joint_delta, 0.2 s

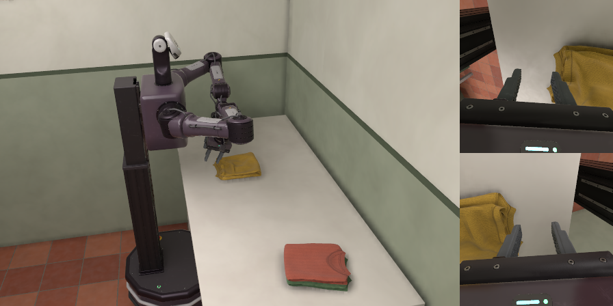R joints 99 40 -103 136 -66 18 98, 240 -62 103, -33 20 -92, -94 -1 33, 46. L joints 101 38 -104 134 -66 19 98, 249 59 103, -33 -19 -92, 94 -1 -34, 46. Torso joints 682. Base. Camera 66 -1735 1087, 13 86 -49, 99 -17 -2

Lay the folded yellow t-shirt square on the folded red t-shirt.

R501500498480495514482500 L501501498481496513481500 B500500500
